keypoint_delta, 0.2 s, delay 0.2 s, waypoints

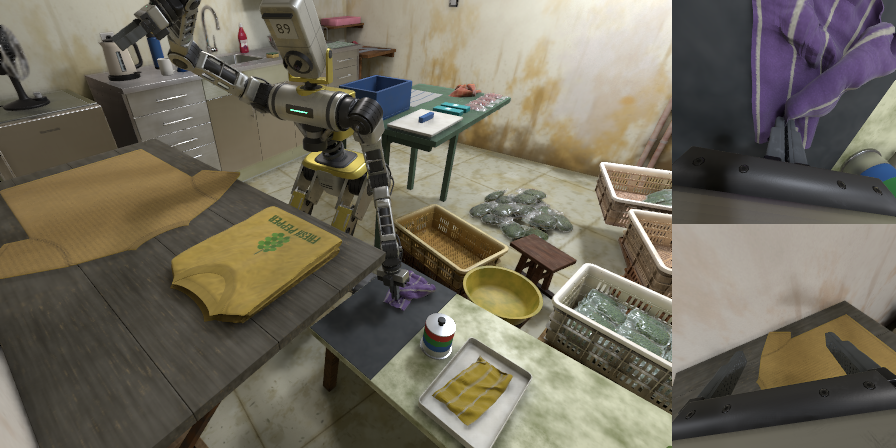R -544 103 978, -75 46 -48, -54 -1 84, 110. L 209 975 939, 16 98 -12, 77 -20 -60, 2. Base. Camera 1003, -1 56 83, 100 2 0

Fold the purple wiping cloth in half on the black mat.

R500500500 L500500500522495485479506517 B500500500
